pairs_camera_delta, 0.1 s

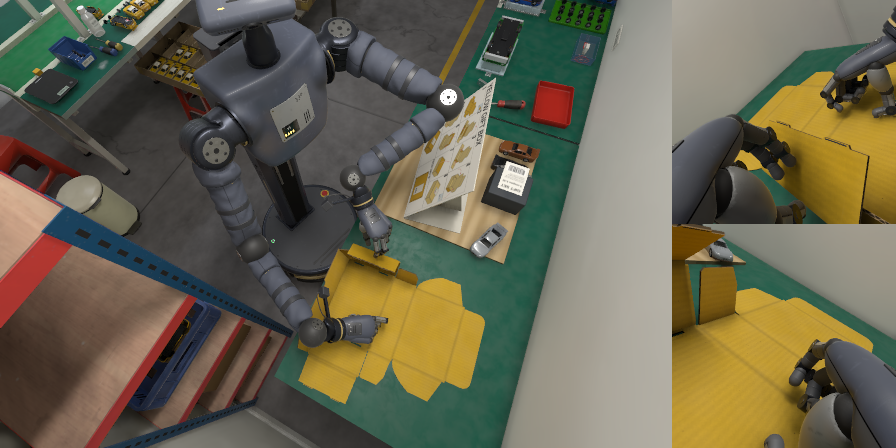R 103 286 969, 33 12 94, 94 -3 -33, 31, tips 16 14 108, 16 78 107, 6 43 75, -10 40 66, -22 39 59. L 111 70 956, 10 66 75, -54 -59 60, 30, tips 15 -26 124, 24 -73 126, 6 -68 125, -10 -40 66, -22 -39 59. Base. Camera 1815, -6 -41 -91

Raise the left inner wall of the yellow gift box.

R: position x=-2 y=+4 z=+13 rotation rx=+0.4 ry=+0.3 rz=-0.3 grip=+5 thumb thumb_x=-3 thumb_y=-7 thumb_z=-1 index index_x=-1 index_y=+0 index_z=+0 middle middle_x=+0 middle_y=+0 middle_z=+0 ring ring_x=+0 ring_y=+0 ring_z=+0 little little_x=+0 little_y=+0 little_z=+0 | L: position x=+8 y=-26 z=-16 rotation rx=+3.5 ry=-3.5 rz=-1.2 grip=-1 thumb thumb_x=+0 thumb_y=+0 thumb_z=+1 index index_x=+0 index_y=+3 index_z=+0 middle middle_x=+0 middle_y=+0 middle_z=+0 ring ring_x=+0 ring_y=+0 ring_z=+0 little little_x=+0 little_y=+0 little_z=+0
